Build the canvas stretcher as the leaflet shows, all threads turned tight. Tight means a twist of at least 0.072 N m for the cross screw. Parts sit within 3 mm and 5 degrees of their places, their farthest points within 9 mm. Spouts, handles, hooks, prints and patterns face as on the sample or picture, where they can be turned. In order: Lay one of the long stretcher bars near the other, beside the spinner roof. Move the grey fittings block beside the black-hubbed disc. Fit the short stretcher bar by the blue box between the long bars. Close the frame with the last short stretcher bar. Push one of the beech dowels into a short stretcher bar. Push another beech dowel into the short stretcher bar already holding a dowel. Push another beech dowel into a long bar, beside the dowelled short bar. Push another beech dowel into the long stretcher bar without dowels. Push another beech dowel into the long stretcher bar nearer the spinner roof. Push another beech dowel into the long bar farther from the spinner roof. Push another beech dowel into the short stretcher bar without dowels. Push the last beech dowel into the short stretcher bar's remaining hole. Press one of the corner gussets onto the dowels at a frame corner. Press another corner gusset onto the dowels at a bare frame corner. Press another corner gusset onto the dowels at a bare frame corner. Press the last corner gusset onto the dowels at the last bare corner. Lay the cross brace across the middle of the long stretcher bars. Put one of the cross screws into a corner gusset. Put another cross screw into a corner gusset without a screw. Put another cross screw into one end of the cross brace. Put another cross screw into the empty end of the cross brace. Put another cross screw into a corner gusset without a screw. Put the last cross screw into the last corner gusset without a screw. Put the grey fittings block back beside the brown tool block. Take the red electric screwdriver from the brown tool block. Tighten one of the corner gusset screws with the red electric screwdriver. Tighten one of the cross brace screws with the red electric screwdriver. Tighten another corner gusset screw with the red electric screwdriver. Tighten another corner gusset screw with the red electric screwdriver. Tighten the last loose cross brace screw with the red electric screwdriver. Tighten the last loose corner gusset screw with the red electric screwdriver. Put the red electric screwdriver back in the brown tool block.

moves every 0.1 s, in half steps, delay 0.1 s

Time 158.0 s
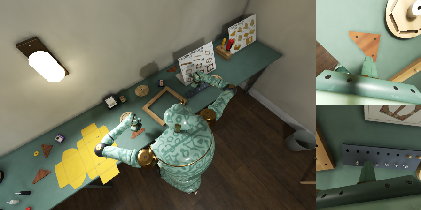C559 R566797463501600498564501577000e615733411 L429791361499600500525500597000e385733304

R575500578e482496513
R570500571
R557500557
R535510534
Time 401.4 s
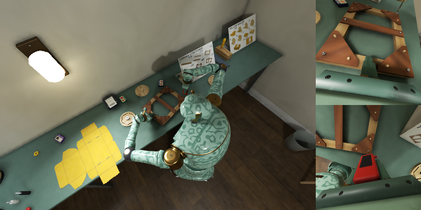C559 R537763436502600501535498594042e604722456 L459801402551565556572503431000e428751300

R500500500
R500504500
R500508500
R500508500
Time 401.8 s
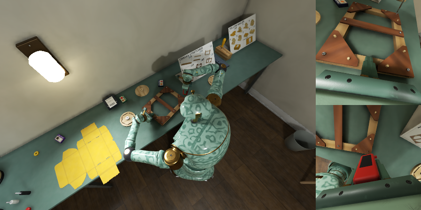C559 R537764436502600501535498594042e604722456 L459801402551565557572503431000e428751300

R500506502
L502506500
hold
R498508502
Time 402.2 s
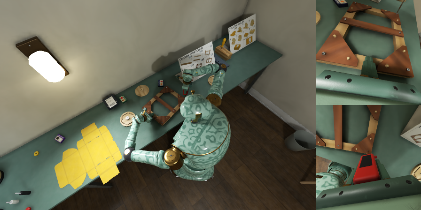C559 R537764436503600500535499594042e604722456 L460801402551565557572503431000e428751300

hold
hold
hold
hold
